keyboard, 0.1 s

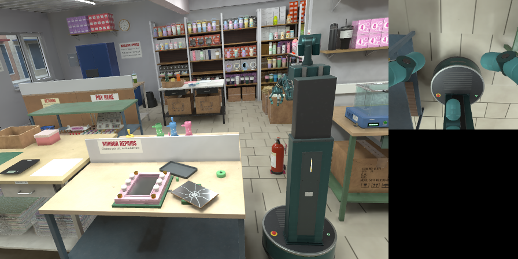R 712 623 2202, 0 100 0, 81 0 -59, 70, tips 0 -44 152, 37 22 152, -37 22 153. Base. Camera 827, -3 35 94, 100 9 0

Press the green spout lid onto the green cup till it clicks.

B -14 0 -0.3
